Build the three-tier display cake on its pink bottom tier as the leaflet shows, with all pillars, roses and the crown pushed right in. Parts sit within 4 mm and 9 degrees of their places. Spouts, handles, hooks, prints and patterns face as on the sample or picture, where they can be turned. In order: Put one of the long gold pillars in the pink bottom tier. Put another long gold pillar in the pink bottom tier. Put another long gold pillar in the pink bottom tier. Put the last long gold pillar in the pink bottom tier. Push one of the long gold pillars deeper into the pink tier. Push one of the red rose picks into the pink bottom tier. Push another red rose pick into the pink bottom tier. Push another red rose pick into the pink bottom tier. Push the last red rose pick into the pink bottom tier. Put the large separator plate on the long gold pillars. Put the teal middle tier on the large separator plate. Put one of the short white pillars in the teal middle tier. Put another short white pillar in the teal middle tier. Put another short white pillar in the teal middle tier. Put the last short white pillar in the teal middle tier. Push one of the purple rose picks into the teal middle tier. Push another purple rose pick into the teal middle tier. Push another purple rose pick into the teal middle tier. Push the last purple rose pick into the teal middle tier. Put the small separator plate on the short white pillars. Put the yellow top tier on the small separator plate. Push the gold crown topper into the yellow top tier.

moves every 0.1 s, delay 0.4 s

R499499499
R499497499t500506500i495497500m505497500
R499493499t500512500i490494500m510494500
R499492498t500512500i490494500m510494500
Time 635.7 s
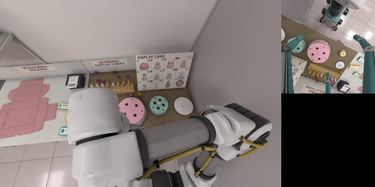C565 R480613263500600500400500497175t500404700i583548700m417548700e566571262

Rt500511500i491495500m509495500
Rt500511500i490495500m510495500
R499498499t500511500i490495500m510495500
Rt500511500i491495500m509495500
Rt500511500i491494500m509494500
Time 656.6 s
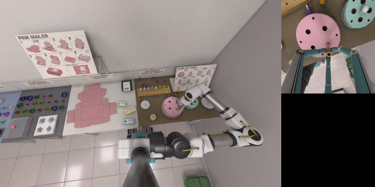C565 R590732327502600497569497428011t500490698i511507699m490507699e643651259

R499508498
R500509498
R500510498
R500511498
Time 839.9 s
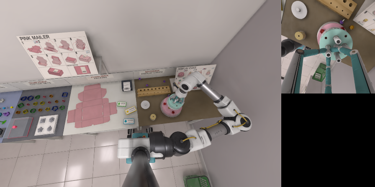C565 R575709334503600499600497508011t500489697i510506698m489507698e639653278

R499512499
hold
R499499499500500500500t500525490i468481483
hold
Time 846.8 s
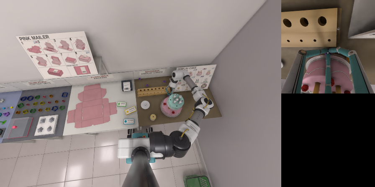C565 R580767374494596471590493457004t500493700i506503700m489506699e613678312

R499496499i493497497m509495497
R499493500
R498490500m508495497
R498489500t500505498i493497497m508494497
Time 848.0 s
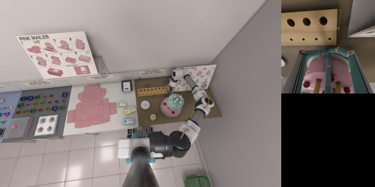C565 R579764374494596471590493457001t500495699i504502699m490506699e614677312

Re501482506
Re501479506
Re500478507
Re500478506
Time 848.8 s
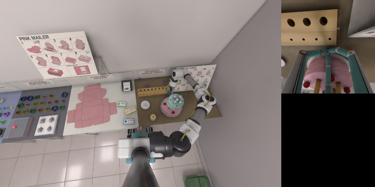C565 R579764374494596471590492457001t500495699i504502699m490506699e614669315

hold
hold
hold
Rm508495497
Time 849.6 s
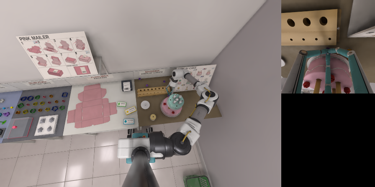C565 R579764374494596471590493457001t500495699i504502699m490506699e613661317

R491476496499507501500e504490498
R483473492497511501500
R473478488496515502500
R466486486495518502500
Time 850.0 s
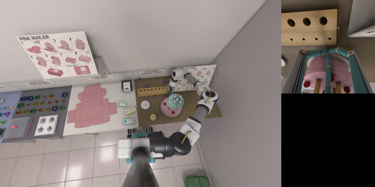C565 R579763374494596471589492456001t500495699i504502699m490506699e614660317

R462496484495519502500
R461502483495521502500
R461507483495521503500
R461510483494521503500
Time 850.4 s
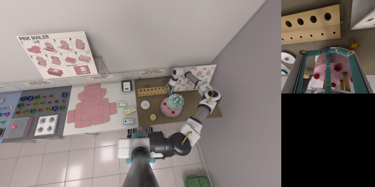C565 R572755371488594469582492443001t500495699i504502699m490506699e615657316

R462512484495520503500
R462514484495519502500
R465516485496518502500e499510499
R468517485496515502500
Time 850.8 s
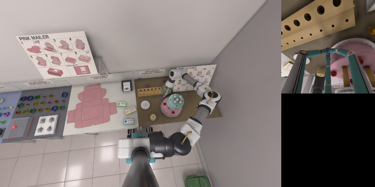C565 R559757366478592468567490426001t500495699i504502699m490506699e615660316

R477518489498510502500
R486517493499506501500
R495513498m507494497
R500508502500501500500
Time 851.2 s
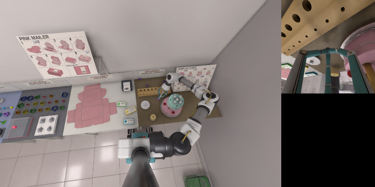C565 R547762362470590468551487415001t500495699i504502699m490506699e615663316

hold
R501501501m508495497
hold
hold
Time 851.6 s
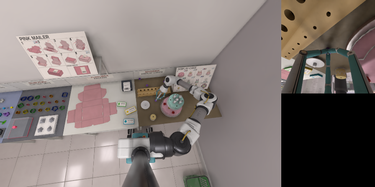C565 R544768361467589469546487412001t500495699i504502699m490505699e614666316

hold
Rt500504498i495497498m506496498
Rt500501499i498499499m502499499
Rt500499500i501500500m499500500
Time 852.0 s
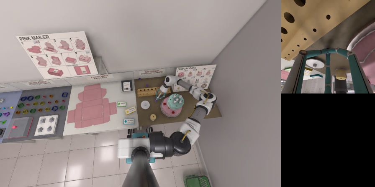C565 R544768361467589469547487413001t500495699i504502699m490505699e614666316

Rt500499500i501501500m499501500
Rt500498500i502501500m498501500
Rt500498500i502501500m498501500
Rt500493500i506504500m494503500
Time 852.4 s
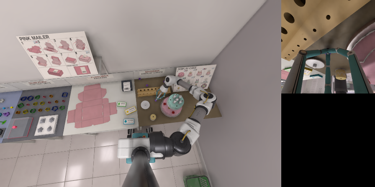C565 R544768361467589469547487413003t500494699i505502699m489506699e614666316

Rt500493501i507504501m493504501
Rt500494501m493505501
Rm498502501
Rt500496500i504502500
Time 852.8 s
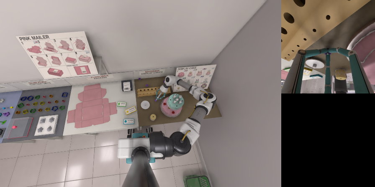C565 R544768361467589469547487413009t500490699i507504699m486507699e614666316

R499498499m502499500
R500497500m503498500
R502492501
R503486503501499500500t500497500i503502500m499501500
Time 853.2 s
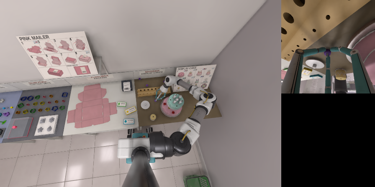C565 R544768361467589469547487413023t500484700i513508700m481511700e614666316

R502482502503495499500t500492500i507504500m494504500
R499482499505490498500t500498500i502501500m498501500
R495485495508485497500t500495500i504503500m495503500
R492488493509482496500t500497500i503502500
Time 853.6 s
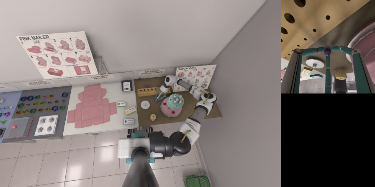C565 R545766362467589469547487413027t500480700i517510700m483510700e614666316

R491491491510480496500
R490492491510480496500
R491494491510480496500
R491494491511480496500
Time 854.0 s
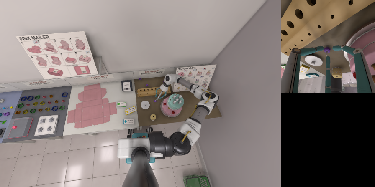C565 R545762361474592472558492419039t500474700i522513700m478513700e615662316

R491495491511480496500
R491496490511480496500
R491496490510480496500e498490503
R491497489510480496500
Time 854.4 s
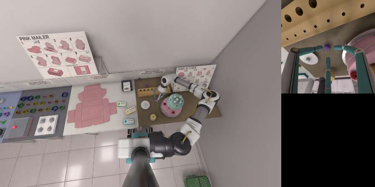C565 R543760359484596478575497434042t500473700i524514700m476514700e614659317

R490497490510480496500
R490498489510480496500
R490499489510481496500
R491501489509482496500
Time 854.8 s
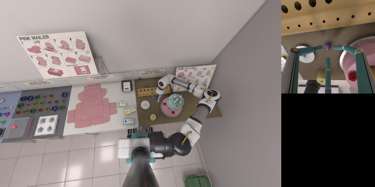C565 R541759357492599487588501452042t500473700i524514700m476514700e614655318

R493501492506488497500
R496500495
hold
hold
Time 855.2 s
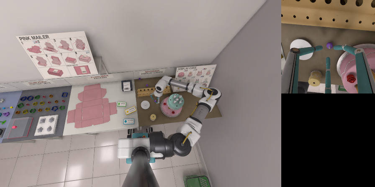C565 R538759354498600497596501473042t500473700i524514700m476514700e613653319

hold
R500498501500506500500
R501497504500512500500
R501497506500518500500
R502498507501521500500
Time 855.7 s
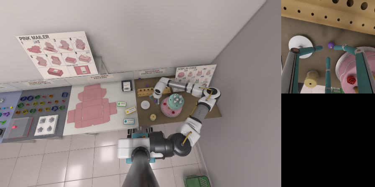C565 R538760353500600500598500478042t500473700i524514700m476514700e612653320

R501499506501522500500
R501499506500522500500e500499500
R501499506500522500500
R501499506500522500500
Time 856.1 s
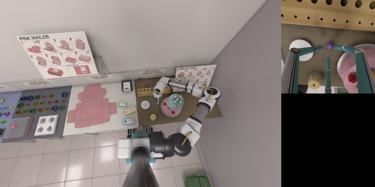C565 R538759355500600500593500462042t500473700i524514700m476514700e612653319

R502500506500523499500
R502501506500522499500
R501507505500518500500
R500512504500512500500
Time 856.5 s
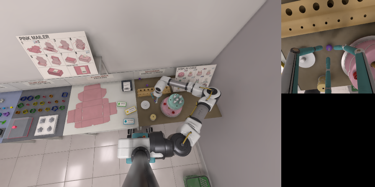C565 R539759358500600500580500441042t500473700i524514700m476514700e612653320

R500516501500507500500
R500516500
R501511501
R503505503
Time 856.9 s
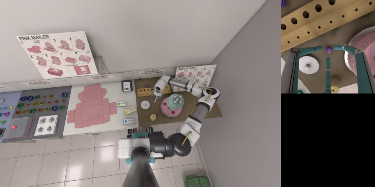C565 R540761360500600500566500425042t500473700i524514700m476514700e612654320

R506499506
R509496509
R512496511
R512497511
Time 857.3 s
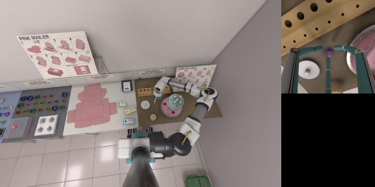C565 R540766360500600500564500423042t500473700i524514700m476514700e611657321

R508494507501498500500
R502489502501496500500
R496487495500491500500
R492489489500485500500
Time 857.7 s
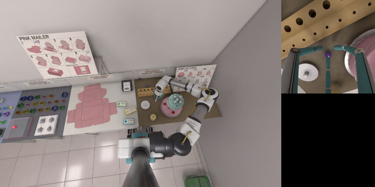C565 R544765364500600500564500423042t500473700i524514700m476514700e612656319

R491492486500481500500
R491494486500479500500e500495500
R491495487500478500500
R491496487500478500500
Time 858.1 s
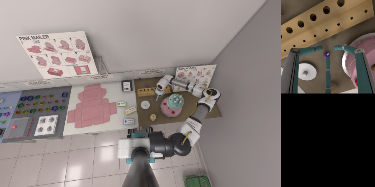C565 R544762363500600500570500428042t500473700i524514700m476514700e613655319

R490497486500478500500
R490497485500479500500
R490498485500480500500
R491499486500483500500
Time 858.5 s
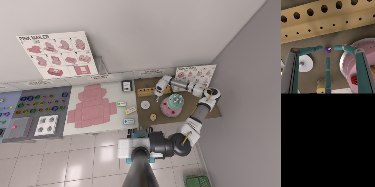C565 R541761359500600500585500447042t500473700i524514700m476514700e613653319

R493499490500488500500
R496499494
hold
R499499499
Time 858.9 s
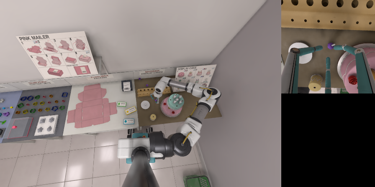C565 R539760355500600500595501468042t500473700i524514700m476514700e613653319

hold
hold
hold
hold
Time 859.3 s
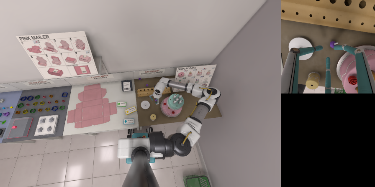C565 R538760354499600500596501473042t500473700i524514700m476514700e612653319

hold
R500503500500497499500
R500507500500494499500
R500510500500494499500
R500511500
R501509501500498500500
R502507502
R505505506
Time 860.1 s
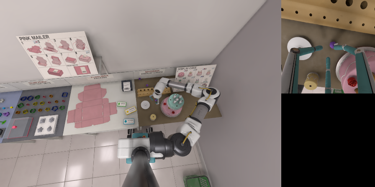C565 R538762354500600500598500478042t500473700i524514700m476514700e612654320

R508505509
R510506511
R510508511
R509509510
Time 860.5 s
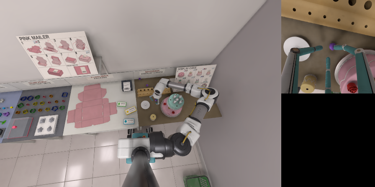C565 R539765355500600500598500480042t500473700i524514700m476514700e612656320

R507508508
R504500505
R502489502t500502500i498499500m502499500
R500478500t500505499i494497499m506496499e504488497
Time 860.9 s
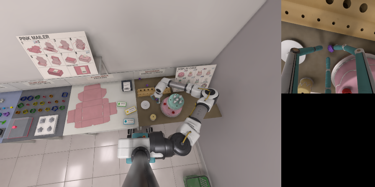C565 R542768359500600500598500480042t500473700i524514700m476514700e612657320

R499472499501500499500t500502500i498499500m502499500
R496478496505501495500t500504499i496497499m504497499
R493487494509502489500t500499500i501500500m499501500
R490497492513503486500
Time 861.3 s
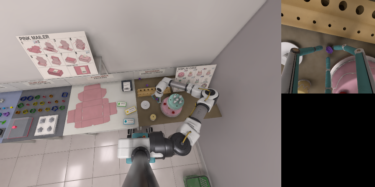C565 R544767360500600500598500480037t500475699i522513699m478512700e613656319

R490500493515504484500
R491503493516504483500
R491503494516504483500
R491504494516504483500
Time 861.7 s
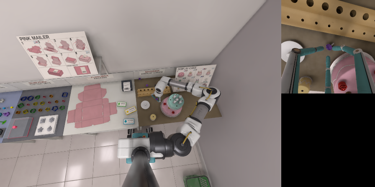C565 R543762359511599510597492477034t500476699i520512699m480512699e610652322

R491504494516504484500
R492505494516505484500
R493505494515505484500e449514523
R492505494516504483500
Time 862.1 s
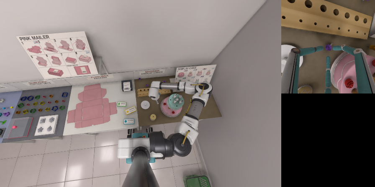C565 R542763359527593524594480471035t500476699i521512699m480512699e598652330

R492506494515504483500
R492507494515504484500
R493507495514504486500
R495505496510502490500
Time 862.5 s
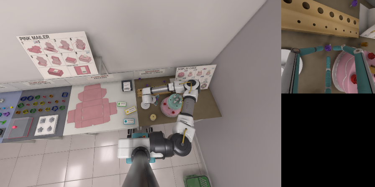C565 R541764358545581537587469462035t500476699i521512699m480512699e582656338

R497502498506501494500
hold
hold
hold
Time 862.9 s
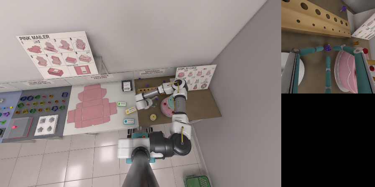C565 R540765357559566547580462453035t500476699i521512699m480512699e567664342

hold
R502501501
R504504503
R508508506
R510510508
R510510508
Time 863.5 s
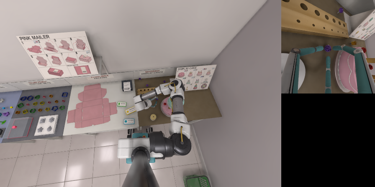C565 R540765357560564548579462452035t500476699i521512699m480512699e565665342

R508508506
R505505504
hold
Rt500499501
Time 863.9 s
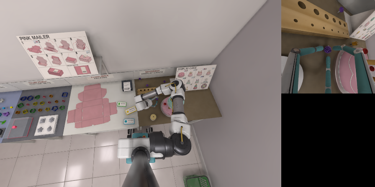C565 R544769360560564548579462452035t500476699i521512699m480512699e567666342

Rt500500501i498499500m502498500
Rt500503501i496498500m503497500
Rt500503500m503497500
Rt500504500i497498500m504498500
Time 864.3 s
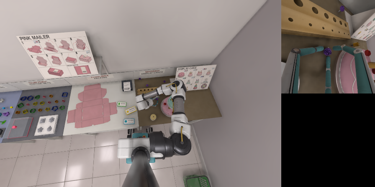C565 R545770361560564548579462452034t500477699i521512699m480512699e568666342

Rt500504500i497498500m504498500
Ri497498500
Ri497498499m503498499
Rt500506497i490494496m510494496
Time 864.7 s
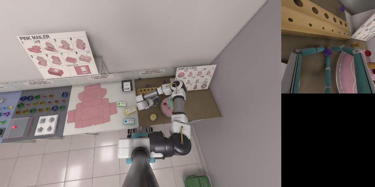C565 R545770361560564548579462452026t500481699i517510699m483510699e568666341

Rt500512496i484491494m516490494
Rt500512495i484491494m517490493
R499498499t500507498i490495497m511493496
R499491499
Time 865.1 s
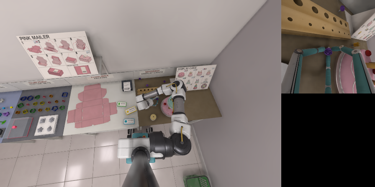C565 R545770361560564548579462452023t500483699i516509699m484509700e568666341

R499481499499500501500i490494497
R501464500497502505500
R503450500494504509500
R507438500490506513500
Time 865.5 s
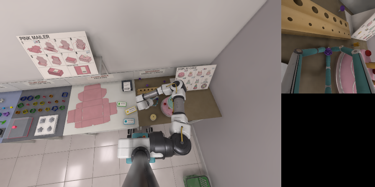C565 R545770361560564548579462452021t500484698i515509699m485509699e568666341

R510433500488507516500
R514433500487508518500t500509497i487493495m513492495
R517436499487508519500t500511496i486492494m515491494
R520439498487508519500i485491494m516490494
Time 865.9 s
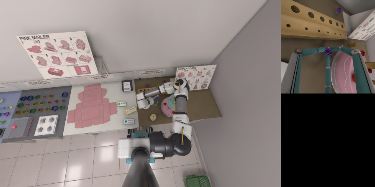C565 R546759361557570544580465452021t500483699i515508699m485509699e578654340

R522443498487508519500e563473452
R524446498487508519500e558481450
R526448497487508519500t500510497i487493495m514492494
R529450497487508519500t500511497i485492495m516491494
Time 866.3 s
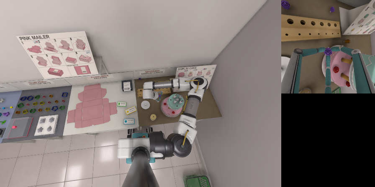C565 R549739360545585528582474449020t500484698i514508699m485509699e600640329

R533452496487508519500t500507498i490495496m510493496
R538454495486508519500t500508498i489494496m512492496
R542456494487508518500m511493496
R548461493487508518500t500509497i488493495m513492495
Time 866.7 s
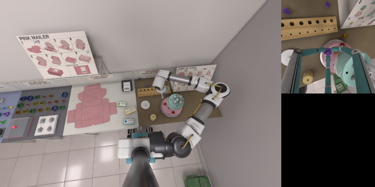C565 R556722358527596511582484445020t500484698i514508699m485508699e618635313

R552469491488508517500t500511497i486492495m515491494
R549485491489507515500t500509498i488493496m513492495
R541502492491505512500t500507498i491495497m511494496
R526515495494503508500e509509483
